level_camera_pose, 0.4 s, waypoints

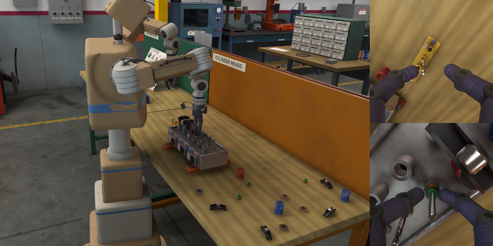R 77 641 1502, 0 100 0, 34 0 94, 16, tips 0 -16 144, 0 16 146. L -63 520 1872, 0 100 0, 51 0 86, 30, tips 0 23 146, 0 -23 147. Base. Camera 750, 1 37 93, 100 -3 0
R519660625500600500534500594016t500500500i500500500 L484630718500600500551500586030t500500500i500500500 B500500500

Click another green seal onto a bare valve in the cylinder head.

R520645623500600499533501594023t500496501i500505500 L484630718500600499550501586030 B501500500
